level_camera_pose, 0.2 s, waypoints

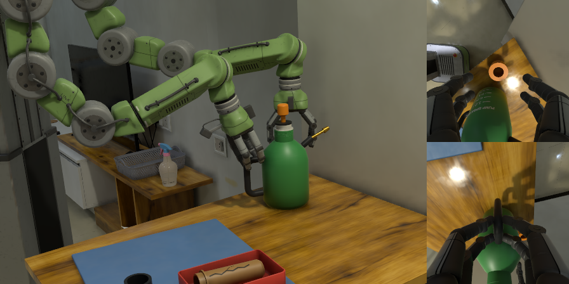R 64 449 1384, 32 94 10, -30 0 96, 10, tips 19 -12 146, 18 14 146, -18 14 145, -18 -13 146. L 185 450 1535, 0 100 0, 99 0 -11, 86, tips 19 51 147, 18 -51 147, -18 -51 147, -18 51 147. Base. Camera 580, -2 27 96, 100 8 0
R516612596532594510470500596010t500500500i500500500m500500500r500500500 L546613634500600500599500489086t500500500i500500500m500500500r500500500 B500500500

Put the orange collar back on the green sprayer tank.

R516612596532594510470500596000t500525486i500465480m500467481r500532481 L546621634501600500599499489086i500499500m500499500
